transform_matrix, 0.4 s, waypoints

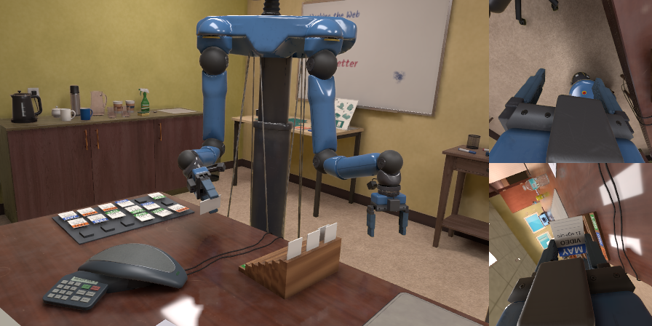R 536 -44 166, 65 66 -38, -38 -16 -91, 53. L 384 490 88, 8 7 -99, 38 -93 -4, 94. Base. Camera 1621 357 598, -93 -26 -25, -28 96 3
right matrix: 0.660 -0.379 0.648 0.536 -0.736 -0.156 0.659 -0.044 -0.149 -0.912 -0.382 0.166; gripper: 0.053
left matrix: 0.923 0.377 0.075 0.384 0.372 -0.925 0.072 0.490 0.096 -0.038 -0.995 0.088; gripper: 0.094
base: 0.000 0.000 0.000

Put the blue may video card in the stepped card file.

right matrix: 0.451 -0.667 0.593 0.556 -0.529 0.335 0.780 0.078 -0.719 -0.665 -0.202 0.183; gripper: 0.048
left matrix: 0.923 0.377 0.075 0.384 0.372 -0.925 0.071 0.490 0.096 -0.037 -0.995 0.088
